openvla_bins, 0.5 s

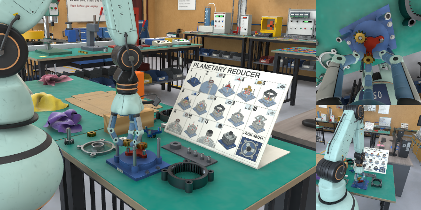R -89 107 984, -1 96 27, -23 26 -94, 25, tips 0 -21 146, 18 10 146, -18 10 146. Base. Camera 452, 0 -96 -27

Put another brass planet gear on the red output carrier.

127 142 132 128 139 131 18 128 128 128 128 128 128 128 128 128 128 128 128
